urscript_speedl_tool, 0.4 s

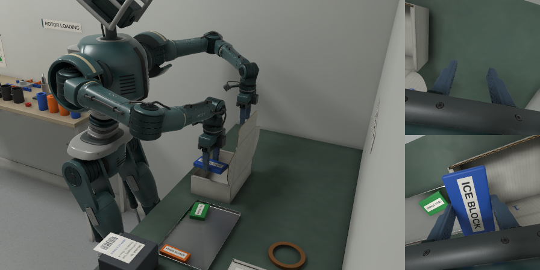R 47 662 1144, -1 100 0, 50 1 86, 57. L 193 622 1446, 0 100 2, 42 -2 91, 50. Base. Camera 1592, 1 44 90, 100 -3 0

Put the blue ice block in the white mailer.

speedl(in_tool([0.010, 0.233, 0.007, -0.01, 0.00, -0.15]), a=5) # right
rq_move(145) # right
speedl(in_tool([0.000, 0.000, 0.000, 0.00, 0.00, 0.00]), a=5) # left
rq_move(140) # left
set_base([0.000, 0.000, 0.000])
